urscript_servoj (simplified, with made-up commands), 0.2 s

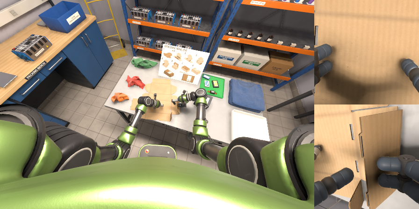R joints 8 7 87 60 -97 90, 507 -137 60, 1 34 -94, -3 -94 -34, 27, tips 0 -24 129, 12 20 130, -12 20 130. L joints -17 -2 94 35 -67 89, 515 47 21, 38 2 -92, -5 -100 -4, 90, tips 0 55 145, 12 -52 147, -12 -53 146. Torso joints 706. Base. Camera 92 4 872, 45 3 -89, 6 -100 0
right: servoj([0.1393, 0.1237, 1.5119, 1.0512, -1.6986, 1.5715])
right: rq_move(201)
right: set_thumb([0.000, -0.024, 0.129])
right: set_index([0.012, 0.020, 0.130])
right: set_middle([-0.012, 0.020, 0.130])
left: servoj([-0.2959, -0.0303, 1.6463, 0.6070, -1.1621, 1.5521])
left: rq_move(73)
left: set_thumb([0.000, 0.055, 0.145])
left: set_index([0.012, -0.052, 0.147])
left: set_middle([-0.012, -0.053, 0.146])
set_torso([0.706])
set_base([0.000, 0.000, 0.0000])

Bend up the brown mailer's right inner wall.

right: servoj([0.0704, 0.1247, 1.4374, 1.0508, -1.6003, 1.5442])
right: set_index([0.012, 0.020, 0.131])
right: set_middle([-0.012, 0.020, 0.131])
left: servoj([-0.2951, -0.0257, 1.6067, 0.6139, -1.1392, 1.5339])
left: rq_move(71)
left: set_thumb([0.000, 0.057, 0.146])
left: set_index([0.012, -0.053, 0.147])
left: set_middle([-0.012, -0.050, 0.148])
set_base([0.000, 0.000, -0.0007])
